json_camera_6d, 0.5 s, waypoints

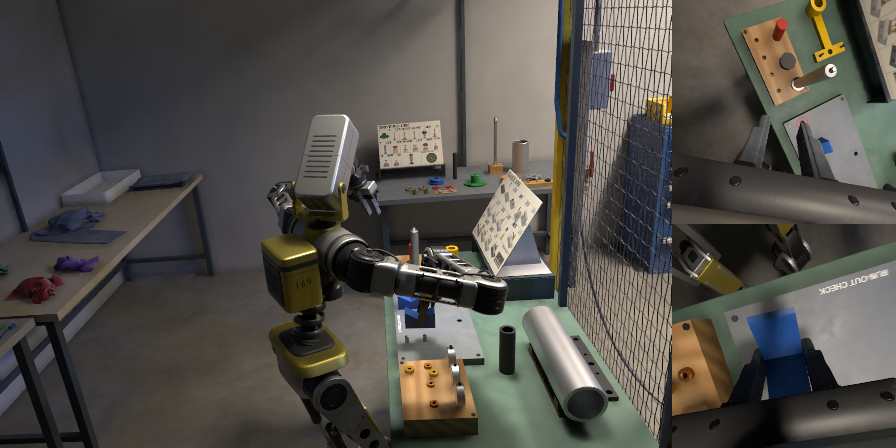R 256 285 1677, -16 91 37, 11 -36 93, 40. L 136 -47 2012, 44 75 48, 73 0 -68, 32. Base. Camera 1775, -10 -93 -35
{"right": {"position": [0.256, 0.285, 1.677], "rotation": [-0.980, -0.193, 0.044, 0.112, -0.360, 0.926], "gripper": 0.040}, "left": {"position": [0.136, -0.047, 2.012], "rotation": [0.515, -0.656, 0.551, 0.733, 0.004, -0.681], "gripper": 0.032}, "base": [0.000, 0.000, 0.000]}

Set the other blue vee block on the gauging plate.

{"right": {"position": [0.245, 0.304, 1.700], "rotation": [-0.984, -0.176, -0.005, 0.059, -0.358, 0.932], "gripper": 0.027}, "left": {"position": [0.136, -0.047, 2.012], "rotation": [0.515, -0.656, 0.551, 0.732, 0.003, -0.681], "gripper": 0.032}, "base": [0.000, 0.000, 0.000]}
